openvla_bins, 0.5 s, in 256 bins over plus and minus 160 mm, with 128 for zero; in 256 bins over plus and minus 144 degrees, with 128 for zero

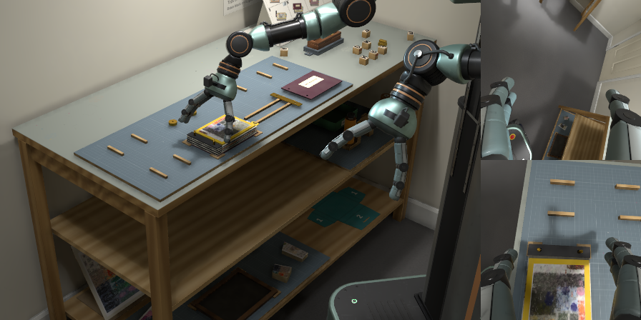R -91 -87 1901, -37 92 10, -81 -38 45, 126, tips 0 -73 146, 12 71 147, -12 73 146. L 227 23 1336, -50 86 7, -86 -51 4, 126, tips 0 75 145, 12 -74 147, -12 -74 147. Base. Camera 1008, 1 -85 -53

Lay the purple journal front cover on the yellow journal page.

191 77 182 140 128 135 255 128 128 128 128 128 128 128 128 128 128 128 128 128 128 128 255 128 128 128 128 128 128 128 128 128 128 128 128
